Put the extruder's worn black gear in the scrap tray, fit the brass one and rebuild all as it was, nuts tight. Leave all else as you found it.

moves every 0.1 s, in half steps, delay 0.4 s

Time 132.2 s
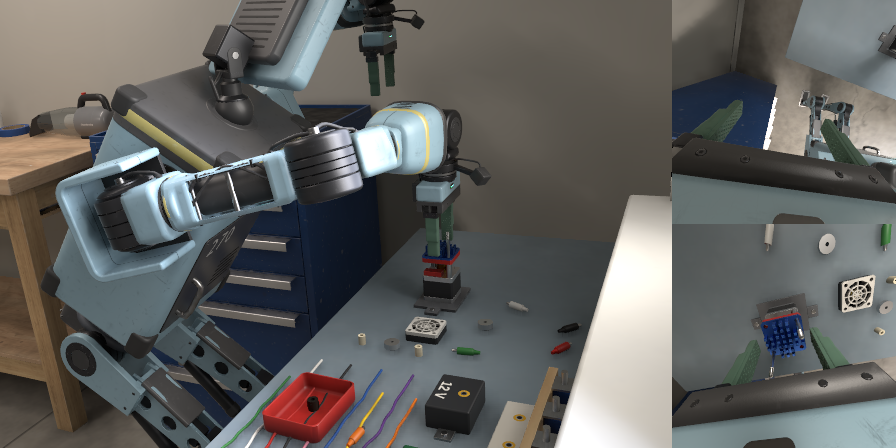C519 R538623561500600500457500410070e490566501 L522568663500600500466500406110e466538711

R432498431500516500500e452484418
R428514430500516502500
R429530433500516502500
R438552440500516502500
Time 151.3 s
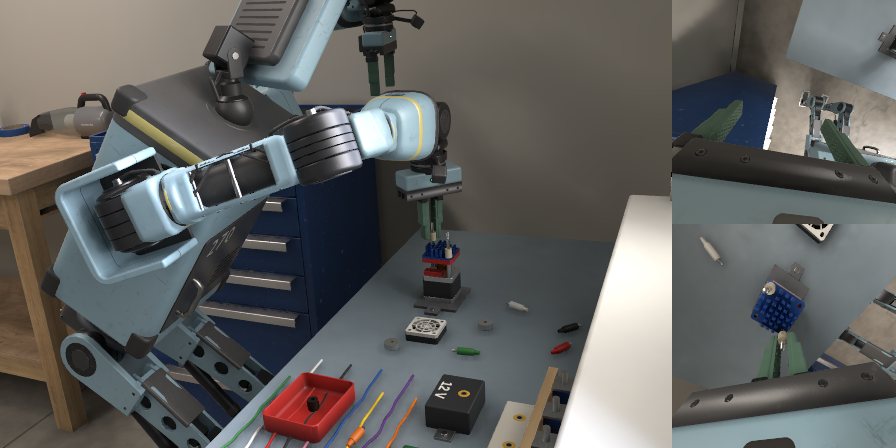C519 R535623570500600500406500467011e490561507 L522568663501600500466500406110e466538711

hold
hold
R500500500500500500513
hold
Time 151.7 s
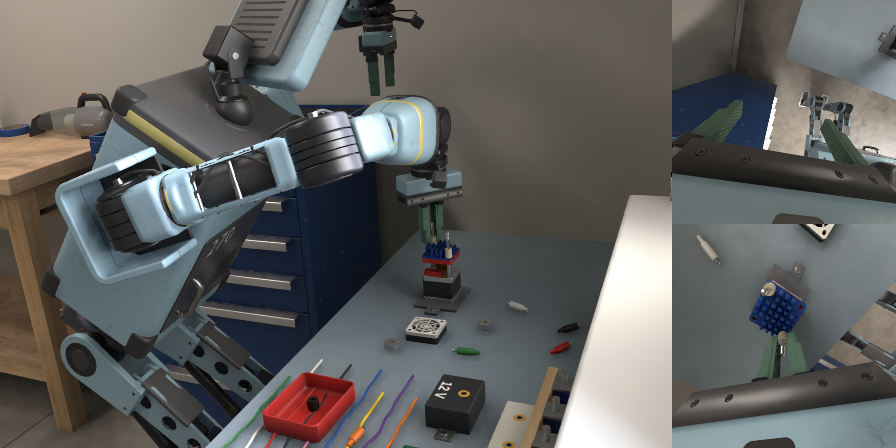C519 R535626570500600500406500467011e490562507 L522568663501600500466500406110e466538711

hold
hold
hold
hold
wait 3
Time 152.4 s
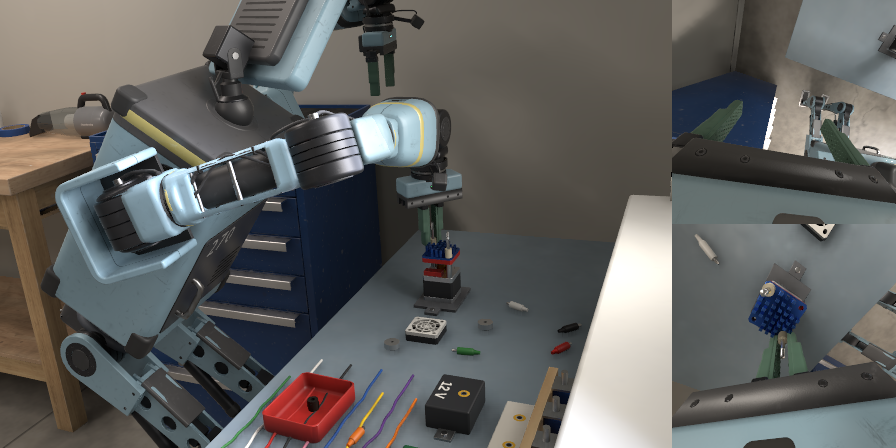C519 R535626570500600500406500467012e491563507 L522568663501600500466500406110e466538711

R500490500
R500474500
R500450500
R500432500500498500540
R497436479500490500540
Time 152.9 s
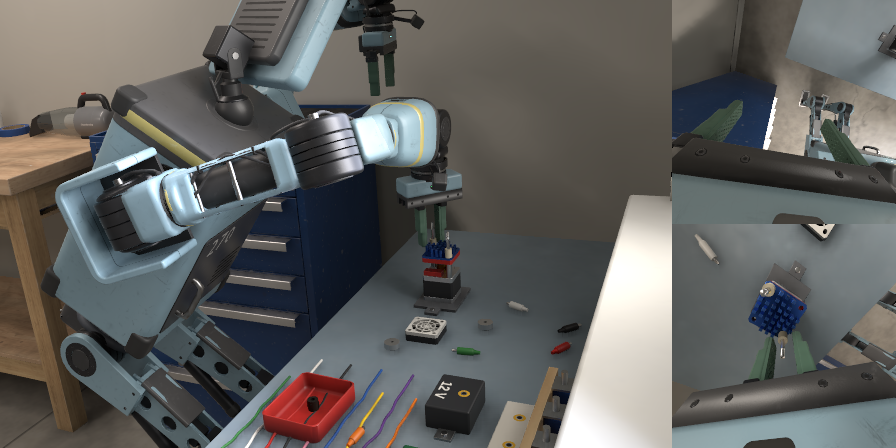C519 R535626570500600500406500467024e491563507 L522568663501600500466500406110e466538711

R491456452500478500540
R485478425500472500527
R484492408500470500500
R483500400500468500500
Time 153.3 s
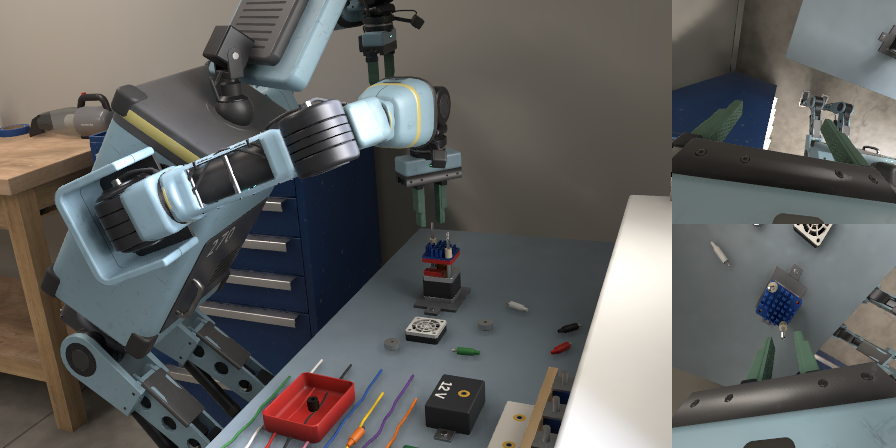C519 R535614569500600500406500465035e489558508 L522568663501600500466500406110e466538711

R481504400500468500500
R481524410500466500500
R483550423500464502500e467528436
R488576446500466502500
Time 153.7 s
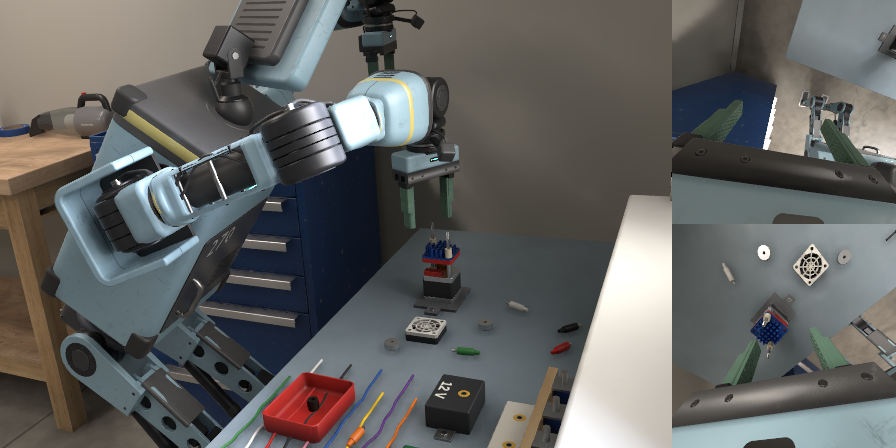C519 R532610552501600500416501446070e484556494 L522568663500600500466500406110e466538711

R493592467500468500500
R495598479500470500500
R495596483500470500500
R494580485498476500500
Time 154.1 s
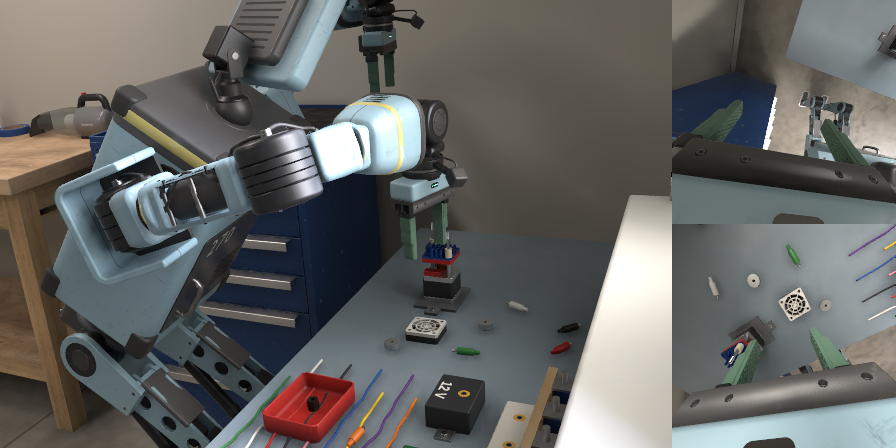C519 R528618533500600501433501426070e476561478 L522568663501600500466500406110e466538711

R496556489500482500500
R499530494
R498510498500498500500
R500500500
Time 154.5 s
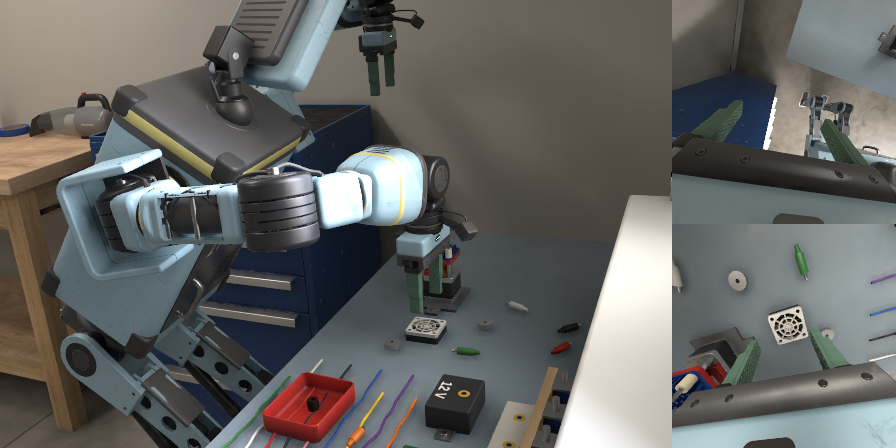C519 R527639528500600500452500413070e475572472 L522568663501600500466500406110e466538711

hold
R500500500
R500510500
R500522500
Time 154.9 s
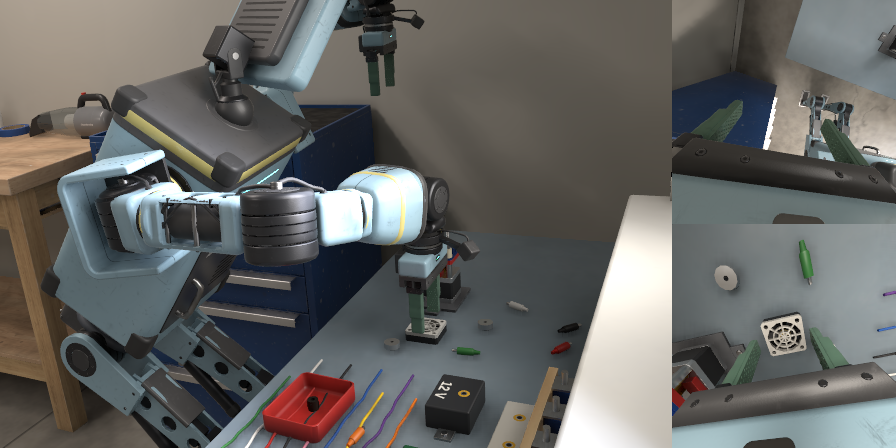C519 R526645527500600500457500410070e475577471 L522568663501600500466500406110e466538711

R500528500
R500526500500498498500e504508503
R500518500e502498502
R500504500500500500500e502498502
hold
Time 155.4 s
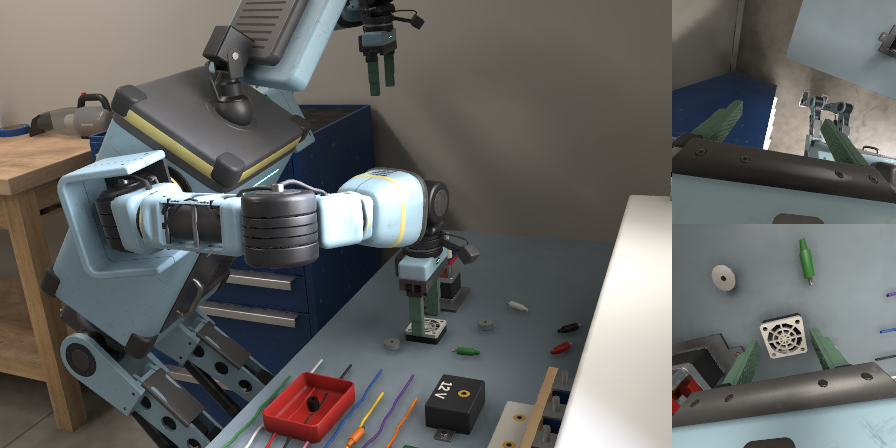C519 R527647527500600500457500410070e476578471 L522568663501600500466500406110e466538711

hold
R500500500500500500480
hold
hold
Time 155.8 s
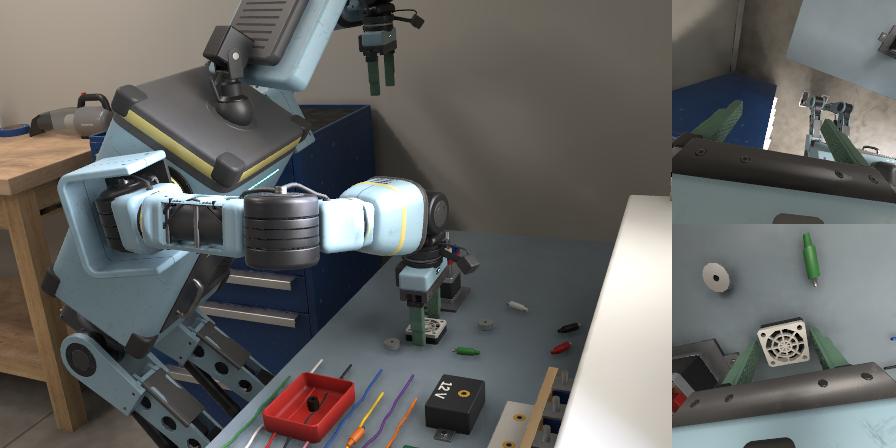C519 R527650527500600500457500410070e476579471 L522568663501600500466500406110e466538711

hold
hold
R500486500
R500466500
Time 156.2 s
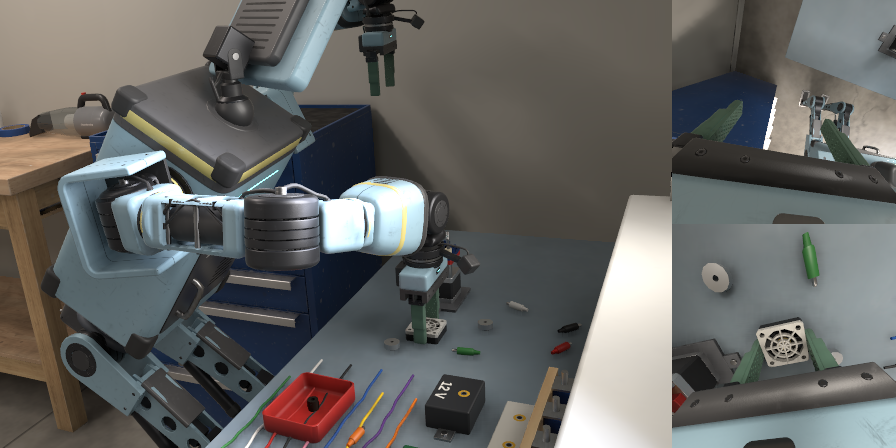C519 R527650527500600500457500410055e476579471 L522568663500600500466500406110e466538711

R500436502
R501412506
R504404513
R507404521
R510404526
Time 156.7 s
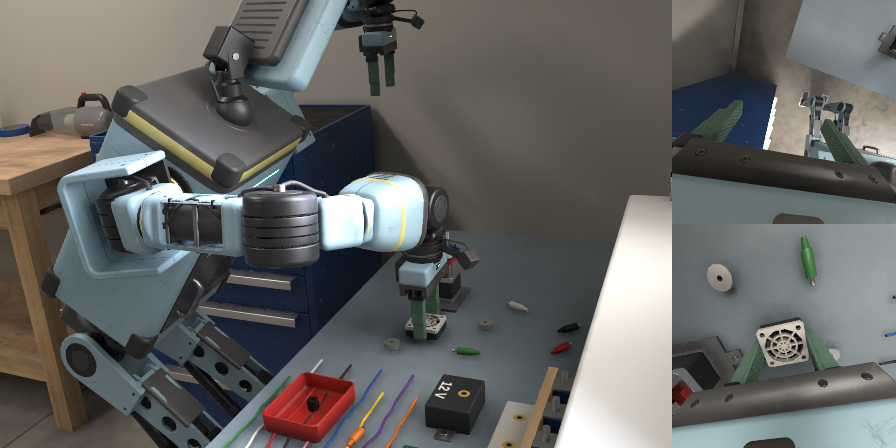C519 R527647527500600500457500410055e476577471 L522568663500600500466500406110e466538711

R511406532e509448534
R517426549
R526450571
R531476586
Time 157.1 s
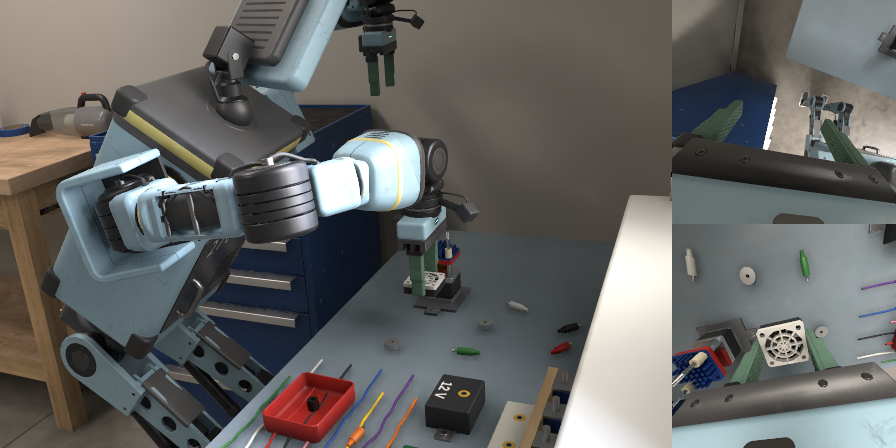C519 R527627530500600500457500410055e475568473 L522568663501600500466500406110e466538711

R534492592
R530502583
R526506571
R516516543
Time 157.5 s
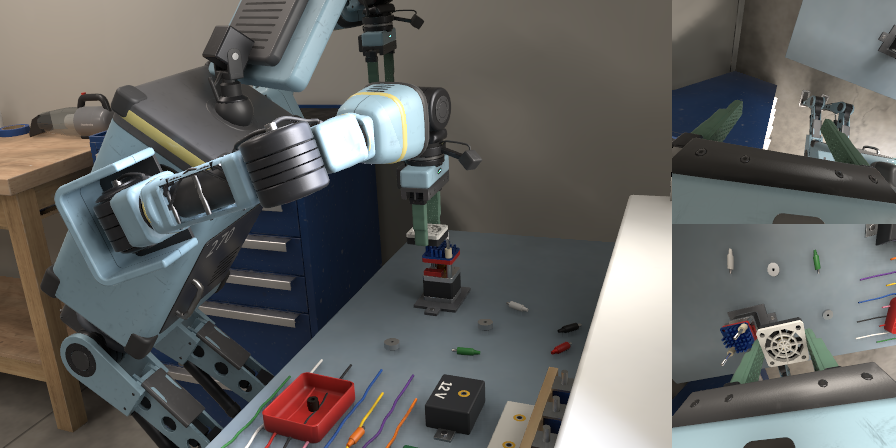C519 R531611541500600500457500410055e480559483 L522568663501600500466500406110e466538711

R505526517
R502520500
hold
hold
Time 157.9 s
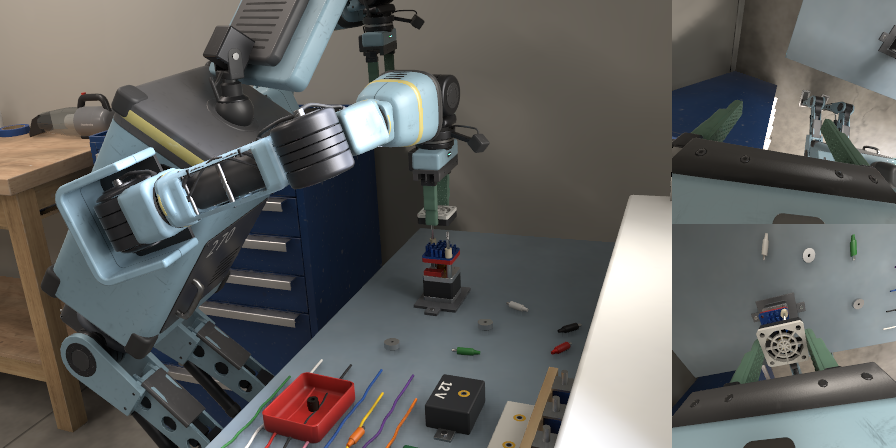C519 R538610559500600500457500410055e488559500 L522568663500600500466500406110e466538711

hold
R500502500
R500506498
R500510498
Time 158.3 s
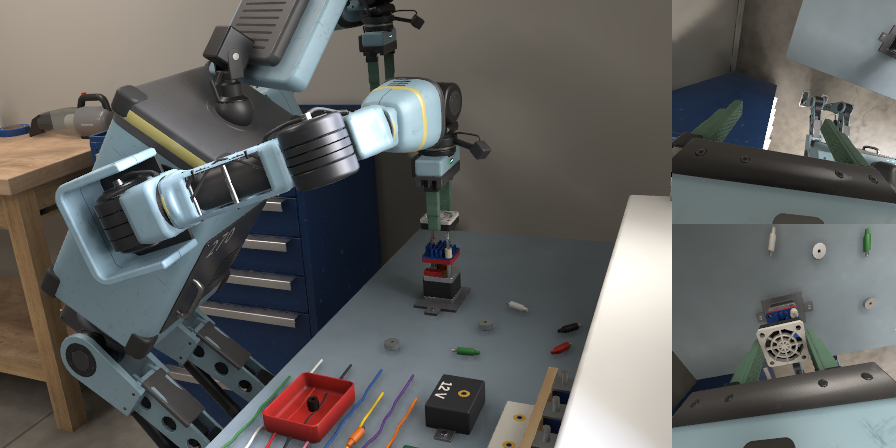C519 R539614561500600500457500410055e489561502 L522568663501600500466500406110e466538711

R498512500
R498512500
R500510500
R500510500
R500512500
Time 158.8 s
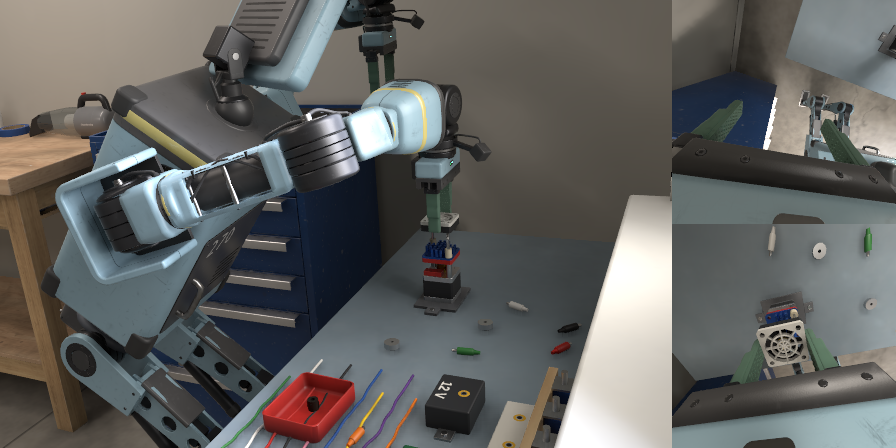C519 R539615561500600500457500410055e489562502 L522568663501600500466500406110e466538711

R500512500
R500512500
R500500500500500500500
hold
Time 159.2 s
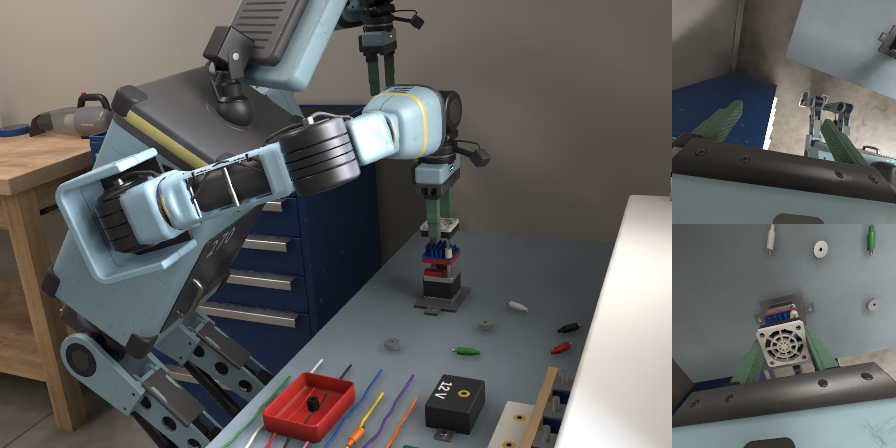C519 R538617561500600500457500410055e489563501 L522568663501600500466500406110e466538711

R500500500498500500500
hold
R500498500
hold
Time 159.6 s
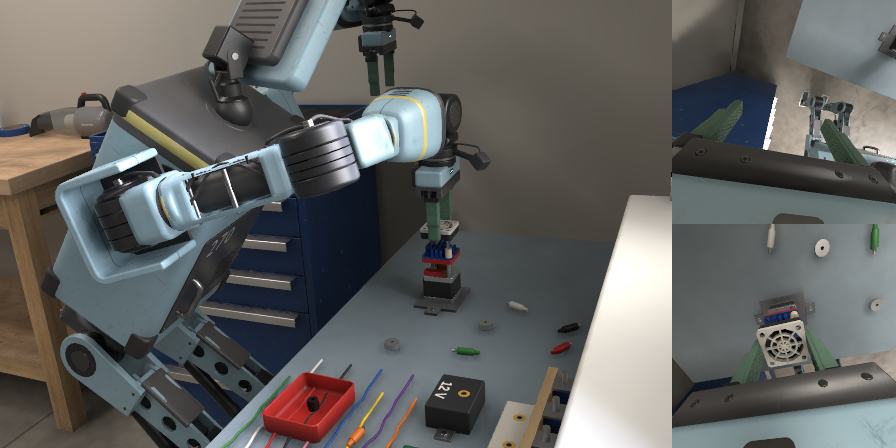C519 R538618561500600501457501410055e489564501 L522568663501600500466500406110e466538711

hold
R500500500498500500500
R498500500
R496502499
R494502499500502502500
